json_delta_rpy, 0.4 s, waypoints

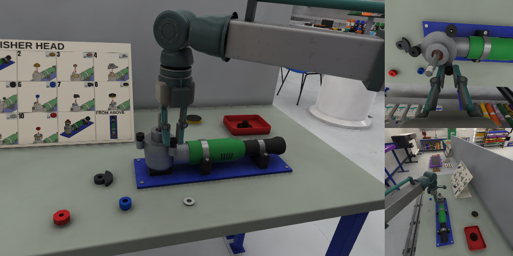R 739 -523 120, 0 -1 -100, -99 -10 0, 18. Base. Camera 846 -4 403, -25 -86 -44, -97 25 7

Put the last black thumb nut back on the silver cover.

{"arm": {"position": {"x": 0.3, "y": 0.2, "z": -1.9}, "rotation": {"roll": 0.0, "pitch": 0.0, "yaw": -13.4}, "grip": 0.34}, "base": {"forward": -0.5, "left": 0.0, "turn_left": 0.0}}
